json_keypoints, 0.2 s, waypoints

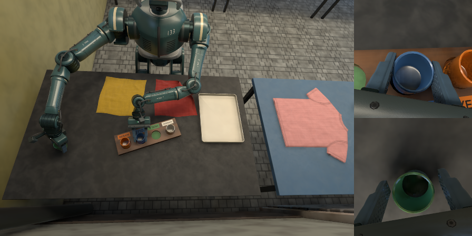R 634 -502 834, 26 -21 -94, -61 -79 1, 68. L 597 -88 847, 74 4 -67, 6 -100 1, 47. Base. Camera 895 27 1796, -41 8 -91, 1 100 8
{"right": {"points": [602.5, -476.3, 947.3, 660.9, -466.5, 834.0, 607.2, -536.7, 834.7]}, "left": {"points": [507.8, -92.9, 927.0, 599.1, -121.7, 847.1, 594.9, -54.5, 846.5]}, "base": [0.0, 0.0, 0.000]}

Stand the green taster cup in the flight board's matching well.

{"right": {"points": [602.5, -476.1, 947.4, 660.0, -467.5, 834.0, 608.1, -535.3, 834.8]}, "left": {"points": [507.8, -92.9, 927.3, 599.0, -120.3, 847.4, 595.0, -55.8, 846.9]}}
